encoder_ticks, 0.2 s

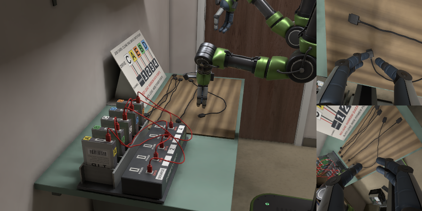R joints 21 -1 133 59 -97 130, 470 -221 322, 27 27 -92, -52 -77 -38, 32, tips 0 -25 146, 12 24 147, -12 24 147. L joints -10 3 92 35 -82 107, 499 94 75, 3 5 -100, 15 -99 -4, 20, tips 0 22 145, 12 -8 146, -12 -21 147. Torso joints 785. Base. Camera 316 1422 690, 24 -87 -43, -96 -26 -2
2291,2039,3559,2717,941,3523,32,0,-25,146,12,24,147,-12,24,147,1939,2086,3099,2447,1118,3261,20,0,22,145,12,-8,146,-12,-21,147,785,0,0,2048

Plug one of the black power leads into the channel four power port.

2291,2039,3559,2717,941,3523,32,0,-25,146,12,24,147,-12,23,147,1938,2086,3078,2448,1136,3250,20,0,22,145,12,-8,146,-12,-22,147,785,0,0,2048
